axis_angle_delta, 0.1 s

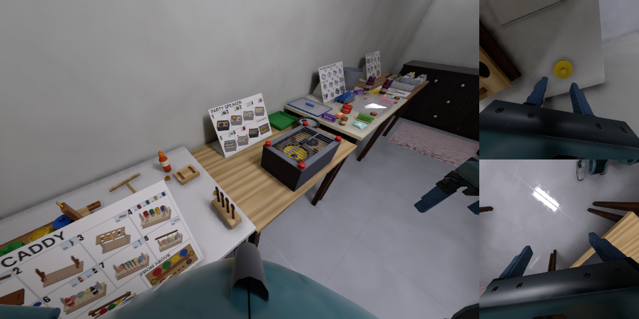R 325 -462 283, 0 0 -100, 0 100 0, 110. L -17 615 105, 0 0 -100, -98 -18 0, 44. Base. Camera 113 3 605, 74 3 -67, 4 -100 0

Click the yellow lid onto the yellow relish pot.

right position: 0.0 0.0 0.0
left position: -1.1 -0.3 -3.1; rotation: 0.58 0.40 0.71 0.5
base: 0.0 0.0 0.0
